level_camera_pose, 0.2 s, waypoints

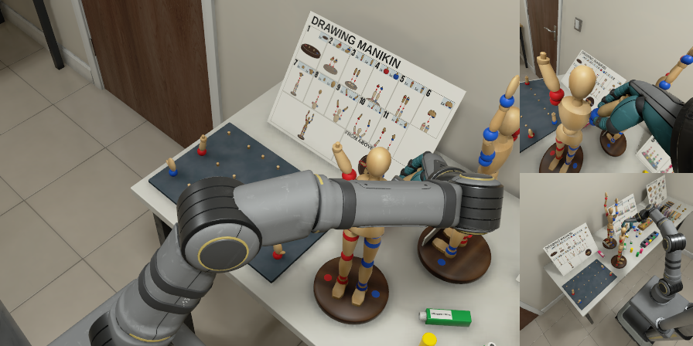R 223 726 599, -35 90 27, 40 -12 91, 14, tips 14 25 104, 20 52 106, 6 51 105. Base. Camera 1885, -1 76 65, 100 1 0
R556682400465590527540488591014t500500500i500500500m500500500 B500500500

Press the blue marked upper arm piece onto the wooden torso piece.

R556681400465590527540488591022t500494500i500507500m500506501
